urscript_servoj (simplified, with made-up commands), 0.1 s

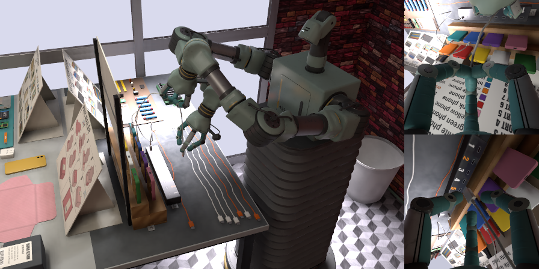R joints 111 27 -109 126 102 -99 145, 485 -114 196, 47 -11 -88, 85 -20 48, 31, tips 0 -23 146, 20 12 146, -20 12 146. L joints 100 3 -58 72 -127 117 140, 528 -113 401, 11 -46 -88, -25 84 -47, 0, tips 0 7 134, 7 -4 134, -6 -5 134. Torso joints 371. Base. Camera 1034 944 1116, -41 -70 -59, -87 49 3
right: servoj([1.9314, 0.4627, -1.9014, 2.2023, 1.7884, -1.7322, 2.5306])
right: rq_move(200)
right: set_thumb([0.000, -0.023, 0.146])
right: set_index([0.020, 0.012, 0.146])
right: set_middle([-0.020, 0.012, 0.146])
left: servoj([1.7524, 0.0483, -1.0168, 1.2592, -2.2163, 2.0458, 2.4412])
left: rq_move(255)
left: set_thumb([0.000, 0.007, 0.134])
left: set_index([0.007, -0.004, 0.134])
left: set_middle([-0.006, -0.005, 0.134])
set_torso([0.371])
set_base([0.000, 0.000, 0.0000])

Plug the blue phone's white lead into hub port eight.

right: servoj([1.9261, 0.4633, -1.9060, 2.2019, 1.7639, -1.7373, 2.5324])
right: set_thumb([0.000, -0.024, 0.146])
right: set_index([0.021, 0.012, 0.147])
left: servoj([1.7523, 0.0489, -1.0164, 1.2600, -2.2160, 2.0461, 2.4415])
left: set_thumb([0.000, 0.000, 0.129])
left: set_index([-0.001, 0.001, 0.127])
left: set_middle([0.002, 0.001, 0.128])
set_base([0.000, 0.000, 0.0004])
